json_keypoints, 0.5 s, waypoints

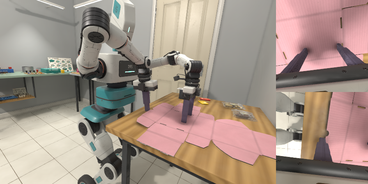R 322 -58 825, 10 14 -99, 100 -2 9, 0. L 528 6 815, 0 0 -100, 1 100 0, 105. Base. Camera 648 -676 1090, -52 82 -24, 83 55 5
{"right": {"points": [310.0, -74.3, 943.5, 311.7, -57.4, 824.3, 331.6, -57.9, 826.1]}, "left": {"points": [527.5, 6.5, 934.9, 528.9, 68.8, 814.9, 527.2, -56.0, 815.0]}, "base": [0.0, 0.0, 0.000]}

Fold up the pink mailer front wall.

{"right": {"points": [317.5, -84.7, 980.7, 346.6, -56.7, 867.2, 365.7, -58.4, 873.5]}, "left": {"points": [526.5, 6.2, 922.9, 526.9, 68.6, 802.8, 524.4, -56.4, 802.9]}}
